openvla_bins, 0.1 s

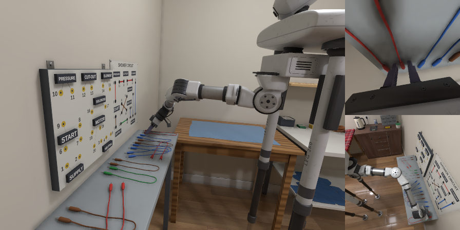R -168 112 1299, -63 75 21, -4 24 -97, 26. Base. Camera 1247, 6 -97 -24

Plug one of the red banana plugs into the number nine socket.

128 128 128 128 128 128 60 128 128 128
